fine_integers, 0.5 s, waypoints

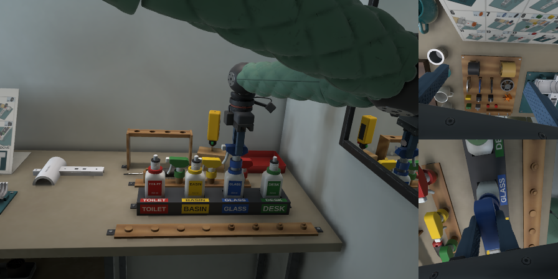R 714 -502 997, 0 -1 -100, -96 -27 0, 23. L 717 569 1107, 0 0 -100, 0 -100 0, 110. Base. Camera -257 -467 1383, 93 5 -35, 8 -99 7
71433,-50198,99664,25044,-18887,64,2278,71655,56863,110739,31404,-11,-37,11000,0,0,0

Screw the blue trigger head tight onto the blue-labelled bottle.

71409,-50173,99636,23831,-20442,53,0,71683,56861,110726,31405,-10,-51,11000,-3,0,2
